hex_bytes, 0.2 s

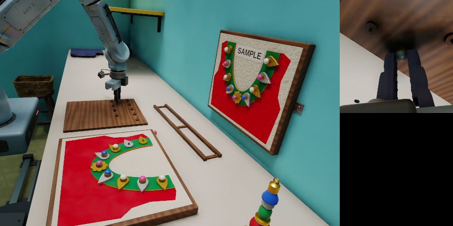R -204 353 924, 0 100 1, -23 1 -97, 13. Base. Camera 385, 3 41 91, 100 -8 0

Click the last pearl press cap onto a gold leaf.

80D81C76B800800800FFF800800800
